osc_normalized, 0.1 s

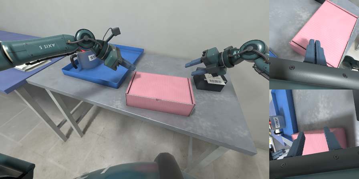R 623 -130 127, 37 66 -65, 2 -71 -71, 46. L 539 132 150, 33 -72 -61, -92 -40 -2, 1. Base. Camera 110 19 425, 72 17 -68, 23 -97 0

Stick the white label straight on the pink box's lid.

[-0.032, -0.077, -0.004, 0.058, 0.030, -0.084, 0.13, 0.006, 0.011, 0.003, 0.000, 0.000, 0.000, 0.99, 0.000, 0.000, 0.000]
